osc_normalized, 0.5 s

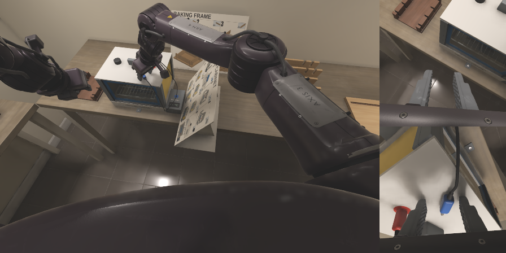R 668 137 213, 33 34 -88, -71 70 0, 46. L 516 314 303, 56 11 -82, 20 -98 0, 30. Base. Head -6 60. Camera 123 -4 684, 49 -5 -87, -10 -100 0

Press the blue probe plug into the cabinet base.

[-0.107, -0.111, 0.283, 0.000, 0.000, 0.000, 0.16, -0.001, -0.002, 0.001, 0.000, 0.000, 0.000, 0.46, 0.000, 0.001, 0.001, 0.000, 0.000]
